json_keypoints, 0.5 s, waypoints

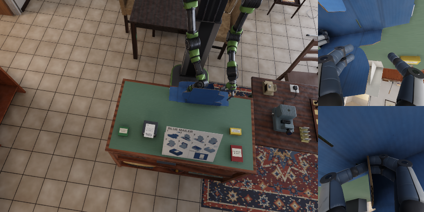R 550 -88 3, 32 -5 -95, 42 90 9, 0, tips 0 -12 123, 12 2 127, -12 1 128. L 556 190 127, 47 -34 -82, 41 90 -14, 76, tips 0 47 145, 12 -46 147, -12 -46 147. Base. Camera 1498 -374 1797, -43 1 -90, -9 99 5
{"right": {"points": [512.1, -81.9, 116.7, 546.0, -97.2, 2.1, 554.4, -79.2, 3.9], "thumb": [0.0, -11.7, 123.4], "index": [11.5, 1.7, 126.8], "middle": [-11.5, 1.1, 128.1]}, "left": {"points": [500.1, 230.2, 225.4, 575.4, 233.0, 120.4, 536.3, 146.3, 134.0], "thumb": [0.0, 47.4, 145.3], "index": [11.5, -46.1, 146.7], "middle": [-11.5, -45.6, 146.6]}, "base": [0.0, 0.0, 0.000]}

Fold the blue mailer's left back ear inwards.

{"right": {"points": [510.6, -82.8, 104.3, 543.9, -98.7, -10.3, 552.3, -80.5, -8.6], "thumb": [0.0, 1.5, 118.1], "index": [11.5, -10.3, 121.7], "middle": [-11.5, -10.6, 121.5]}, "left": {"points": [530.1, 181.3, 154.2, 611.4, 177.9, 53.8, 559.3, 97.8, 60.0], "thumb": [0.0, 47.2, 145.0], "index": [11.5, -45.7, 146.7], "middle": [-11.5, -45.7, 146.6]}, "base": [0.1, 0.0, 0.000]}
